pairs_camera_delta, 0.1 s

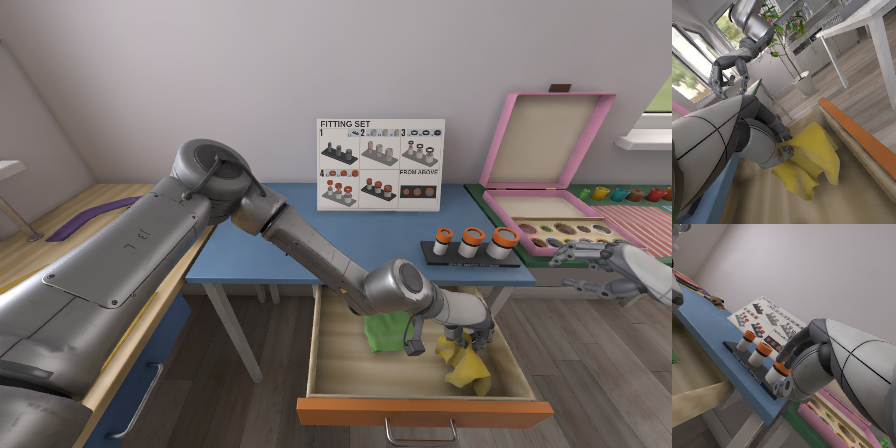R 470 99 509, -32 26 91, -39 -91 13, 28, tips 15 29 134, 26 73 135, 6 73 136, -11 44 71. L 265 238 499, 31 75 59, -95 25 19, 0, tips 18 -45 133, 25 -61 135, 7 -61 135, -11 -47 60. Base. Head 0 38. Camera 1256, 0 -79 -62

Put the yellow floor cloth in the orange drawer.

R: position x=+0 y=+0 z=+0 thumb thumb_x=+0 thumb_y=+1 thumb_z=+0 index index_x=+0 index_y=+1 index_z=+0 middle middle_x=+0 middle_y=+0 middle_z=+0 ring ring_x=+0 ring_y=+0 ring_z=+0 | L: position x=-16 y=+6 z=+5 rotation rx=-0.1 ry=+0.5 rz=-0.6 thumb thumb_x=+0 thumb_y=-8 thumb_z=-3 index index_x=-1 index_y=+4 index_z=-2 middle middle_x=-1 middle_y=+4 middle_z=-2 ring ring_x=+0 ring_y=+0 ring_z=+0 | base forward=+0 left=+0 turn_left=+0.0
